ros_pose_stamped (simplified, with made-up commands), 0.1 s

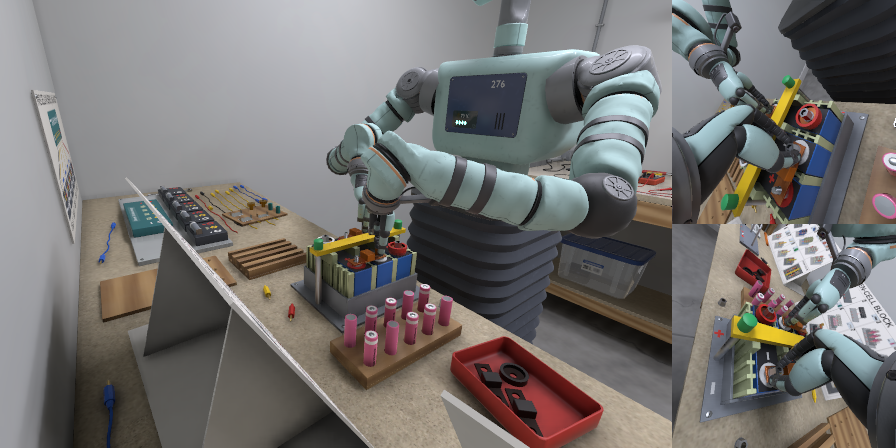R 368 -55 120, 0 0 -100, 65 76 0, 4, tips 12 28 104, 13 52 105, 6 38 53. L 422 51 122, -1 0 -100, 50 87 0, 6, tips 14 -26 104, 13 -53 105, 6 -38 53. Base. Camera 831 476 378, -55 -76 -34, -81 58 2
right_pose: {position: {x: 0.3685, y: -0.0549, z: 0.1203}, orientation: {x: -0.348, y: -0.938, z: 0.001, w: 0.002}}
right_gripper: {position: 0.0041}
right_thumb: {thumb_x: 0.0121, thumb_y: 0.0281, thumb_z: 0.1041}
right_index: {index_x: 0.0132, index_y: 0.0521, index_z: 0.1054}
right_middle: {middle_x: 0.0058, middle_y: 0.0376, middle_z: 0.0530}
left_pose: {position: {x: 0.4222, y: 0.0506, z: 0.1217}, orientation: {x: -0.259, y: -0.966, z: 0.001, w: 0.003}}
left_gripper: {position: 0.0064}
left_thumb: {thumb_x: 0.0140, thumb_y: -0.0261, thumb_z: 0.1044}
left_index: {index_x: 0.0134, index_y: -0.0527, index_z: 0.1053}
left_middle: {middle_x: 0.0058, middle_y: -0.0375, middle_z: 0.0525}
base: {forward: 0.0000, left: 0.0000, turn_left: 0.000}

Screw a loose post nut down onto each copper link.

right_pose: {position: {x: 0.3685, y: -0.0546, z: 0.1200}, orientation: {x: -0.217, y: -0.976, z: 0.002, w: 0.002}}
right_gripper: {position: 0.0070}
right_thumb: {thumb_x: 0.0121, thumb_y: 0.0256, thumb_z: 0.1041}
right_index: {index_x: 0.0127, index_y: 0.0542, index_z: 0.1054}
right_middle: {middle_x: 0.0057, middle_y: 0.0377, middle_z: 0.0530}
left_pose: {position: {x: 0.4223, y: 0.0500, z: 0.1264}, orientation: {x: -0.256, y: -0.967, z: 0.001, w: 0.003}}
left_gripper: {position: 0.0084}
left_thumb: {thumb_x: 0.0140, thumb_y: -0.0250, thumb_z: 0.1044}
left_index: {index_x: 0.0134, index_y: -0.0540, index_z: 0.1053}
left_middle: {middle_x: 0.0058, middle_y: -0.0370, middle_z: 0.0545}
